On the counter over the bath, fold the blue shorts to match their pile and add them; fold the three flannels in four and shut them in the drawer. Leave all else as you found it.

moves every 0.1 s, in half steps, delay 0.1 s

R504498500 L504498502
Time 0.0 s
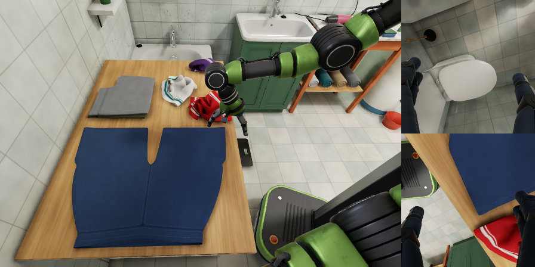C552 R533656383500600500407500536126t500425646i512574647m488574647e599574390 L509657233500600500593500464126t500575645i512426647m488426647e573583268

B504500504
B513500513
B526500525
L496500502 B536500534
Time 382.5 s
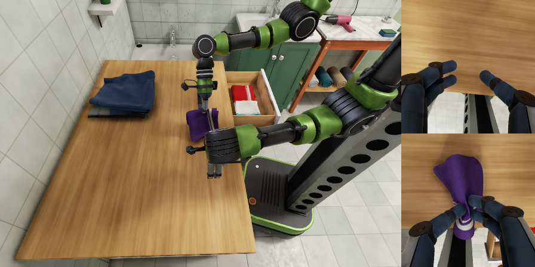C552 R508648401499600502487498599003t500489645i512508646m488508645e589577439 L515654336500600500494500600032t500525645i512476647m488476646e599592343

R507454503
R507458503498504500500
R509462504
R509466504498504500500
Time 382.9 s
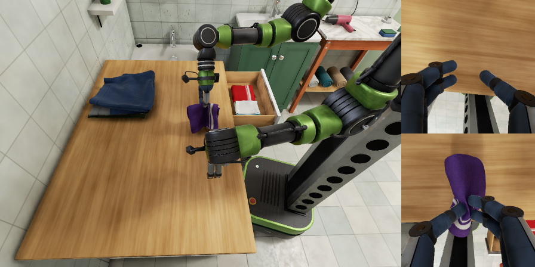C552 R509640401500600501489499599002t500489645i512508646m488508645e591579439 L515654336500600500494500600032t500525645i512476647m488476646e599592343

R509470504
R507474503
R506480503500502500500
hold
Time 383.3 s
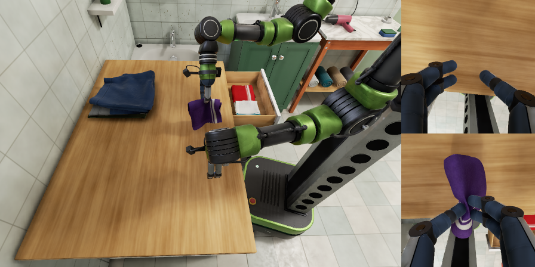C552 R510635401500600500491500600002t500489645i512508646m488508645e593580440 L515654336500600500494500600032t500525645i512476647m488476646e599592343

R504494501
hold
hold
hold
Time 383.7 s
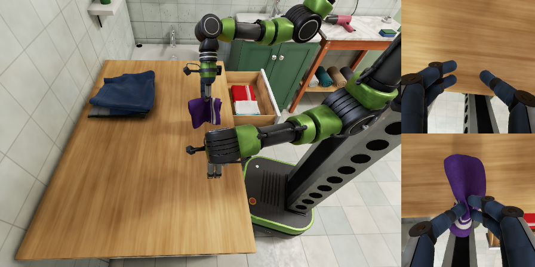C552 R510634402500600501492499600002t500489645i512508646m488508645e593580440 L515654336500600500494500600032t500525645i512476647m488476646e599592343

hold
hold
hold
hold
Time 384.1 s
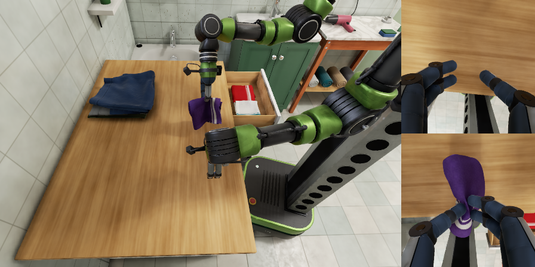C552 R510634401500600501492499600002t500489645i512508646m488508645e593580440 L515654336500600500494500600032t500525645i512476647m488476646e599592343

hold
hold
hold
hold
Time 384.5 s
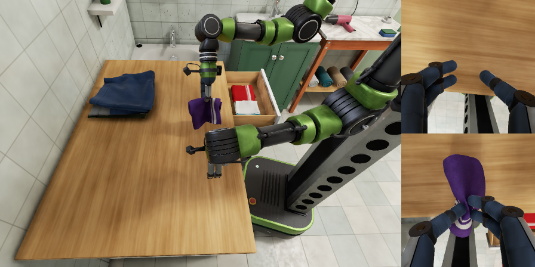C552 R510634401500600501492499600002t500489645i512508646m488508645e593580440 L515654336500600500494500600032t500525645i512476647m488476646e599592343

hold
hold
hold
hold
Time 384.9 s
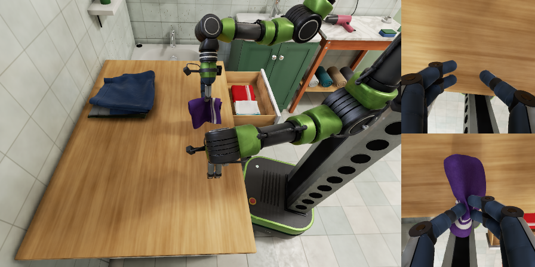C552 R510634401500600501492499600002t500489645i512508646m488508645e593580440 L515654336500600500494500600032t500525645i512476647m488476646e599592343

hold
hold
hold
hold
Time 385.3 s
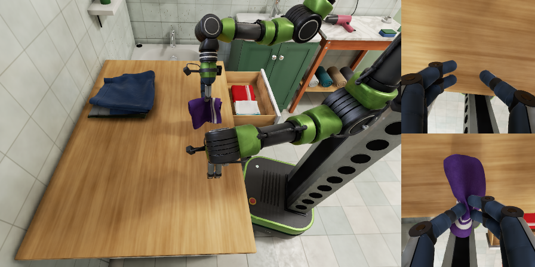C552 R510634401500600501492499600002t500489645i512508646m488508645e593580440 L515654336500600500494500600032t500525645i512476647m488476646e599592343

R509498504
R518498503500502500500
R528498505
R533496506
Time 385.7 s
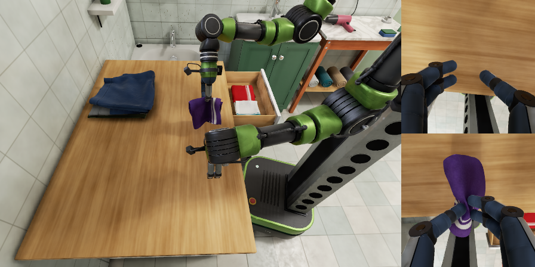C552 R511634402500600501492499600002t500489645i512508646m488508645e594581440 L515654336500600500494500600032t500525645i512476647m488476646e599592343

R539496507498502500500
R545498508498504500500
R549498509
R555498510500504500500
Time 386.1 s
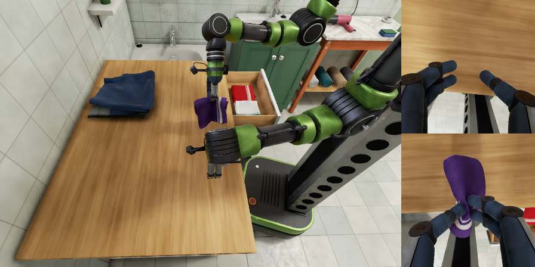C552 R517633402500600500493500600002t500489645i512508646m488508645e600584442 L515653336500600500494500600032t500525645i512476647m488476646e599592343

R559498511
R563498512
R567498513500502500500
R571500513
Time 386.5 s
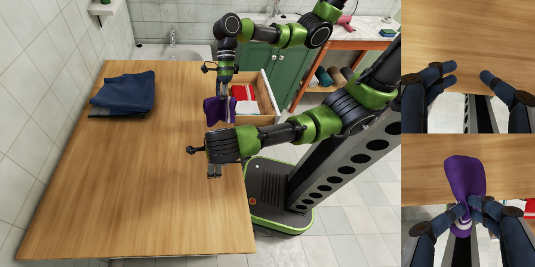C552 R527633404500600500495500600002t500489645i512508646m488508645e609587444 L515654336500600500494500600032t500525645i512476647m488476646e599592343

R575502514500502502500
R579504513500502502500
R581504513500502502500
R583506513500502502500
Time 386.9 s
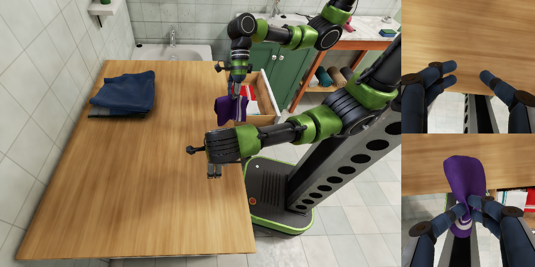C552 R539634406499600500496500600002t500489645i512508646m488508645e621590447 L515654336500600500494500600032t500525645i512476647m488476646e599592343

R583508515499502504500
R581512515
R579514515
R575520514
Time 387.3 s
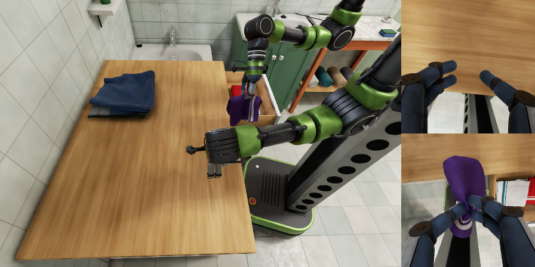C552 R552635408497600500497500600002t500489645i512508646m488508645e636592451 L515653336500600500494500600032t500525645i512476647m488476646e599592343

R572530516500500498500
R572540516501500496500
R566550514
R561556513501500496500
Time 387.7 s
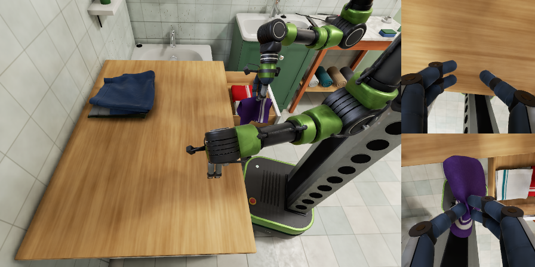C552 R565640410498600500497500600002t500489645i512508646m488508645e648591454 L515653336500600500494500600032t500525645i512476647m488476646e599592343

R547560511
R537560511
R525558509500500498500
R519556510
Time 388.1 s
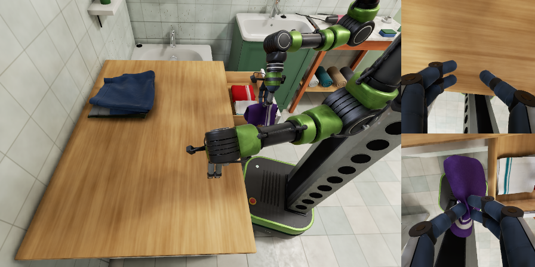C552 R573650412499600500497500600002t500489645i512508646m488508645e655590457 L515653336500600500494500600032t500525645i512476647m488476646e599592343

R513554508
R511552508
R509550506
R507548505
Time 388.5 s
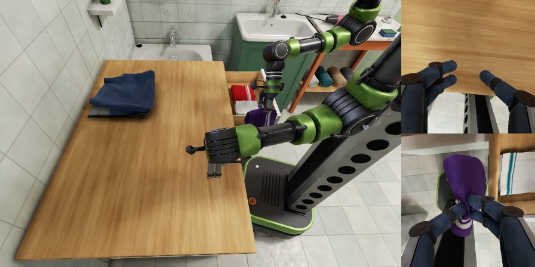C552 R576659414500600500497500600002t500489645i512508646m488508645e656590457 L515653336500600500494500600032t500525645i512476647m488476646e599592343

R506544503
R504538503
R504532503
R502526502
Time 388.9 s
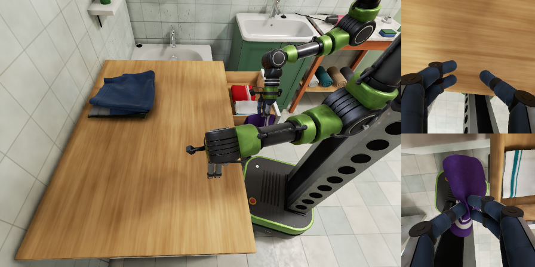C552 R577667414501600500497500600002t500489645i512508646m488508645e656590457 L515653336500600500494500600032t500525645i512476647m488476646e599592343

R502518502
hold
hold
hold
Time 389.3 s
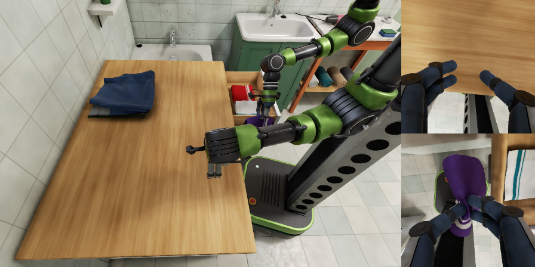C552 R576671415500600500497500600002t500489645i512508646m488508645e655590456 L515653336500600500494500600032t500525645i512476647m488476646e599592343

hold
hold
hold
hold
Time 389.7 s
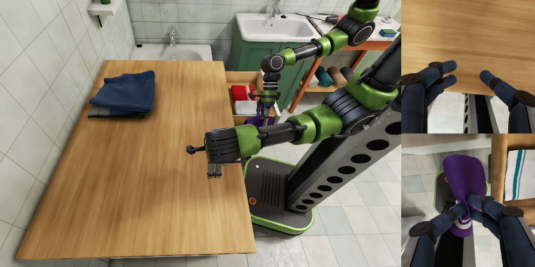C552 R576671415500600500497500600002t500489645i512508646m488508645e655590456 L515653336500600500494500600032t500525645i512476647m488476646e599592343

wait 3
R503502505
R502506509
R503510515
R501512516
R502512521
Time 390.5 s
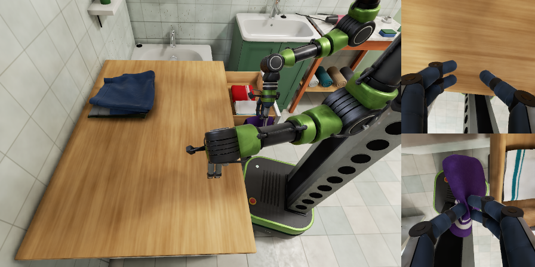C552 R577672416500600500497500600002t500489645i512508646m488508645e655590456 L515653336500600500494500600032t500525645i512476647m488476646e599592343

R502514523500502502500
R501514525
R501516527
R501514529
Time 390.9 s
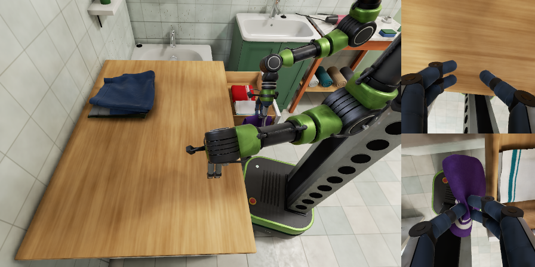C552 R577675420500600500498500600002t500489645i512508646m488508645e656590455 L515653336500600500494500600032t500525645i512476647m488476646e599592343

R500514531
R502512533
R501512537
R501510539498500500500
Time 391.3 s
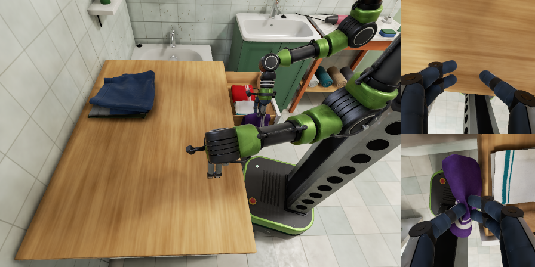C552 R576678425500600500498500600002t500489645i512508646m488508645e656590454 L515653336500600500494500600032t500525645i512476647m488476646e599592343

R501508541
R500508543498500500500
R502508545498500500500
R501508547498500502500
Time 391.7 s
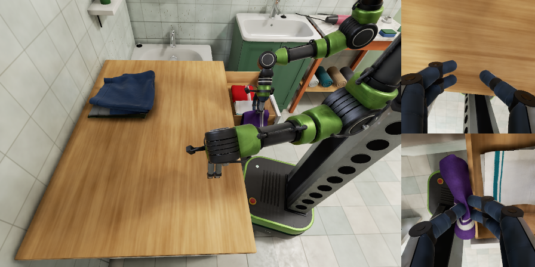C552 R576679432500600498498502600002t500489645i512508646m488508645e656590452 L515653336500600500494500600032t500525645i512476647m488476646e599592343

R501508547496500499500
R501510547
R499512547498500500500
R500512545
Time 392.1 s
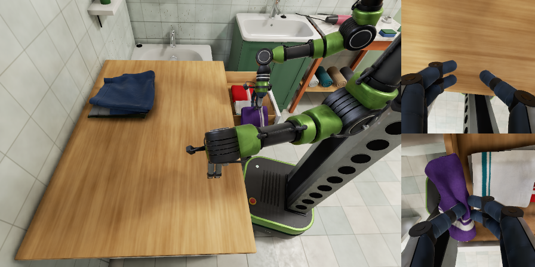C552 R576681440500600496498504600002t500489645i512508646m488508645e654591449 L515653336500600500494500600032t500525645i512476647m488476646e599592343

R500514545
R500514545500500500500
R502516543498500500500
R501516541
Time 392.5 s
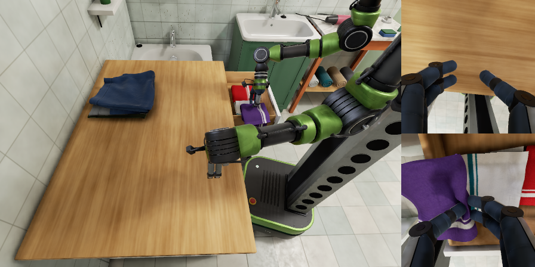C552 R576683448500600495498505600002t500489645i512508646m488508645e651591448 L515653336500600500494500600032t500525645i512476647m488476646e599592343

R501516541
R499516538498500500500
R501518537
R499518536498500502500
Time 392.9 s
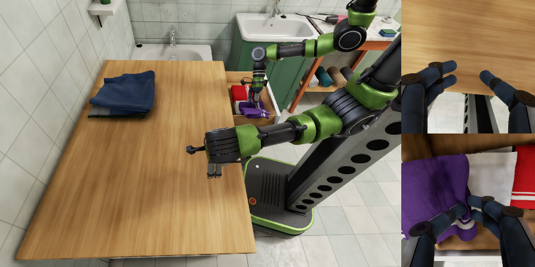C552 R576686455500600494498506600002t500489645i512508646m488508645e647592448 L515653336500600500494500600032t500525645i512476647m488476646e599592343

R502518533
R502516531
R501516529500500500500
R501514527
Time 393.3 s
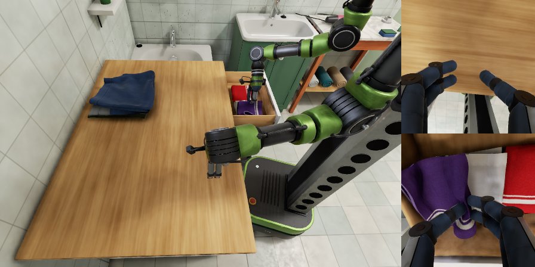C552 R576690460499600493498507600002t500489645i512508646m488508645e643592449 L515653336500600500494500600032t500525645i512476647m488476646e599592343

R501514525
R500512522
R500512520
R501512518
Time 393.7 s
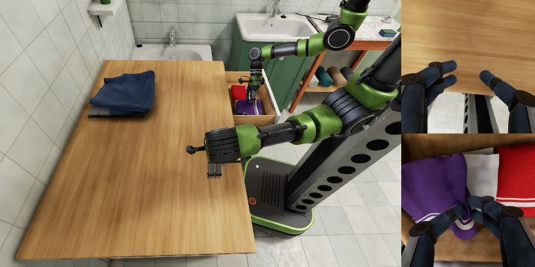C552 R576692465499600492498508600002t500489645i512508646m488508645e640592450 L515653336500600500494500600032t500525645i512476647m488476646e599592343

R501510516
hold
hold
hold
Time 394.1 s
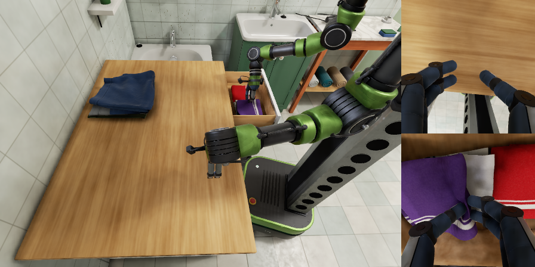C552 R575694467500600493498507600002t500489645i512508646m488508645e637592452 L515653336500600500494500600032t500525645i512476647m488476646e599592343

hold
hold
hold
R500500498
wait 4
R501500504
R500502510
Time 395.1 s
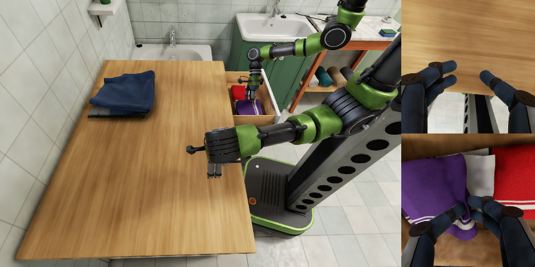C552 R575694467500600493498507600002t500489645i512508646m488508645e637592452 L515653336500600500494500600032t500525645i512476647m488476646e599592343

R497506516500500498500
R496508520
R496508522
R498510522
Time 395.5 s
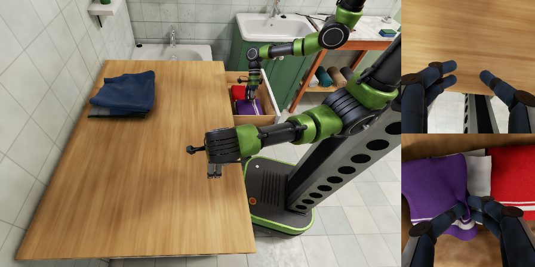C552 R575695469500600493498507600002t500489645i512508646m488508645e635592453 L515653336500600500494500600032t500525645i512476647m488476646e599592343

R498512520502500500500
R499514518504500501500
R499512514
R500510510
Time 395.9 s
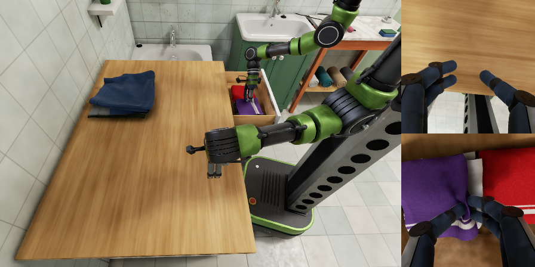C552 R574697472500600493498507600002t500489645i512508646m488508645e632592455 L515653336500600500494500600032t500525645i512476647m488476646e599592343

R499506508502500500500
hold
hold
hold
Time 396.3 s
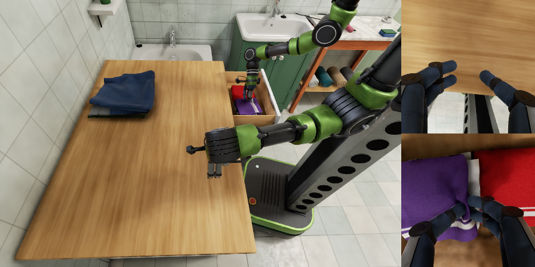C552 R574698474500600495498505600002t500489645i512508646m488508645e631592456 L515653336500600500494500600032t500525645i512476647m488476646e599592343

hold
Rt500521489i500486493m500486494
R502498498t500513493i500493496m500493497
R502496500t500499499i500505500m500504501
R502494502t500492500i500511501m500511501
R502490502t500491501i500511501m500511501
R502486502t500491501i500508501m500509501
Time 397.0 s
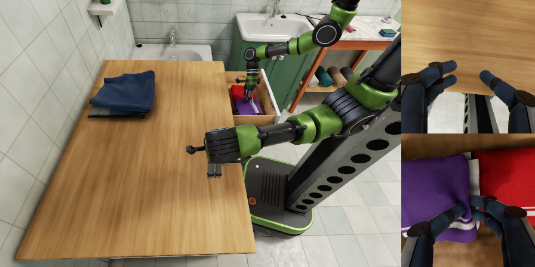C552 R574698474500600495498505600010t500486645i512512646m488513646e631592456 L515653336500600500494500600032t500525645i512476647m488476646e599592343

R502482502t500496501m500503501
R502478502t500499500i500501500
R504476503502500500500t500501500m500499500
R504476503504500501500
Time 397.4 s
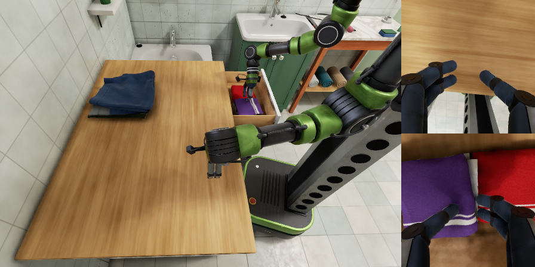C552 R574695474500600495498505600025t500478646i512520647m488520647e632592455 L515653336500600500494500600032t500525645i512476647m488476646e599592343

R504474503506500501500
R504470503507500503500
R505466505509500504500
R509464506511500504500
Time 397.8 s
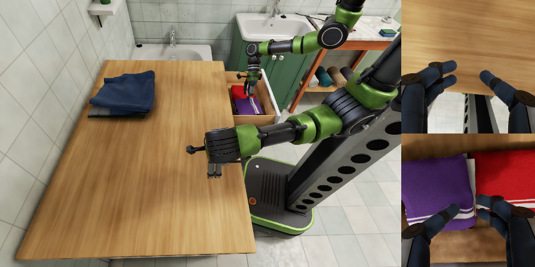C552 R574691475500600498498502600023t500479645i512520647m488520647e636592452 L515653336500600500494500600032t500525645i512476647m488476646e599592343

R511460506511500506500
R513458507513500507500
R515458507513500507500
R519458508513500507500
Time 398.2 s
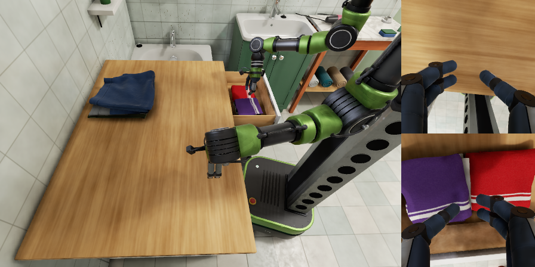C552 R575684476496600505498495600023t500479645i512520647m488520647e643592448 L515653336500600500494500600032t500525645i512476647m488476646e599592343

R521460508513500508500
R525462509513500508500
R527464509511502508500
R529466509511502508500
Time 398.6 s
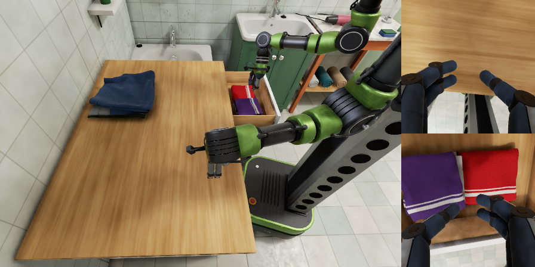C552 R579677478492599512498488599023t500479645i512520647m488520647e650591443 L515653336500600500494500600032t500525645i512476647m488476646e599592343

R529470509509502508500
R527474507509500506500
R523480506507500505500
R520484504505500505500
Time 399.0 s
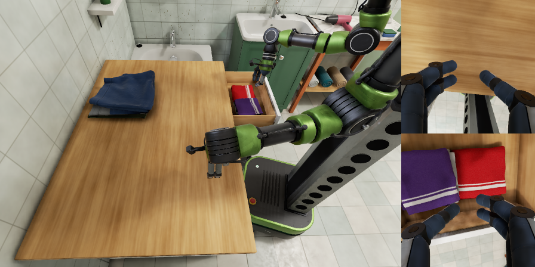C552 R583672479488598518500482598023t500479645i512520647m488520647e656589438 L515653336500600500494500600032t500525645i512476647m488476646e599592343

R516490503
hold
R504498501502500500500
R502500500
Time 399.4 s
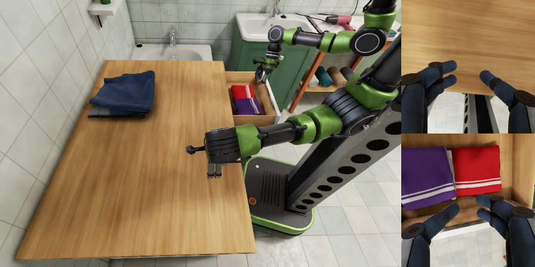C552 R585670480486597520500480598023t500479645i512520647m488520647e658588435 L515653336500600500494500600032t500525645i512476647m488476646e599592343

hold
hold
R509500504t500505500i500495500m500494500
R517502509498500502500
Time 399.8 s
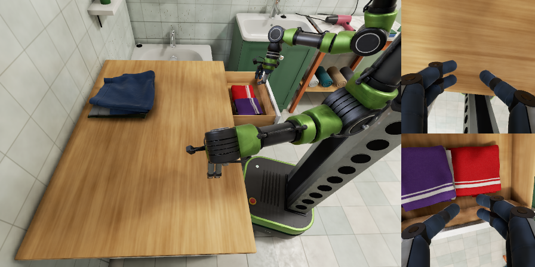C552 R585670480486597521500479598023t500479645i512520647m488519647e659588435 L515653336500600500494500600032t500525645i512476647m488476646e599592343

R526504515497500504500t500505500i500495500m500494500
R533506518497500506500t500502500i500498500m500499500
R541508522497500506500t500505498i500496499m500495498
R546510525497500506500t500502500i500497500m500498500
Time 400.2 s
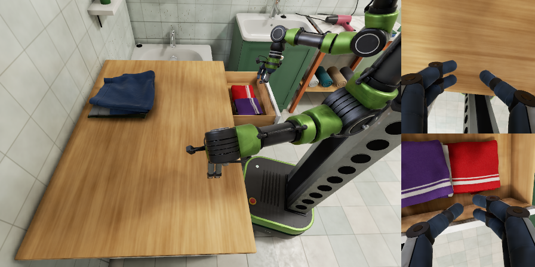C552 R590671482484597519500481598012t500485645i512515647m488514647e658588432 L515653336500600500494500600032t500525645i512476647m488476646e599592343

R550512528497500506500t500504499i500497499m500496499
R554514528497500506500t500508497i500494498m500493498
R558518527499500506500t500500501i500500501m500501500
R562520526499500506500i500501501
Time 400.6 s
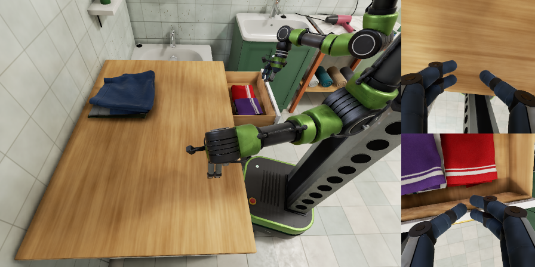C552 R598673487480596517501483598001t500491643i512510645m488508645e654587427 L515653336500600500494500600032t500525645i512476647m488476646e599592343

R569522525499500506500
R571524523499500506500m500502501
R573526524501500506500t500499500
R570530519
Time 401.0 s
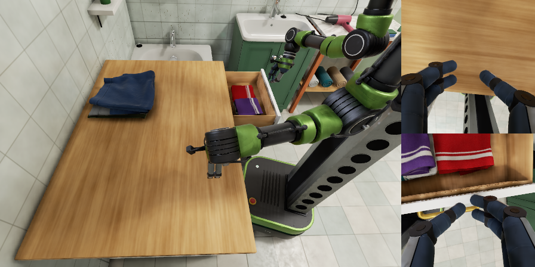C552 R609677491476596516502483599007t500488646i512512647m488512646e647587424 L515653336500600500494500600032t500525645i512476647m488476646e599592343

R554534514500500502500
R539538507
R524542504500500500500
R516544503
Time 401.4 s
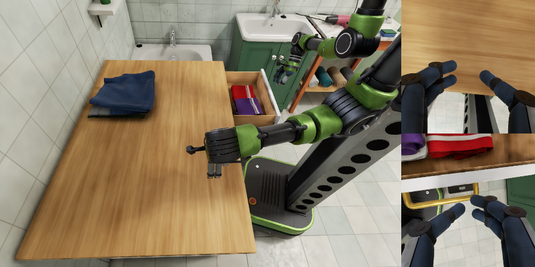C552 R618683493474595516502484599008t500487646i512512647m488512647e641588425 L515653336500600500494500600032t500525645i512476647m488476646e599592343

R510546502
R506544499
R504540501
R504532499
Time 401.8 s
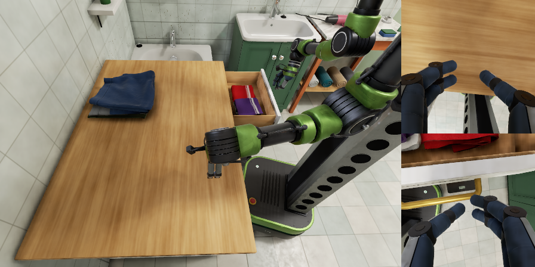C552 R619691494474595517502483599008t500487646i512512647m488512647e639589428 L515653336500600500494500600032t500525645i512476647m488476646e599592343

R504520501
hold
R502502500
hold
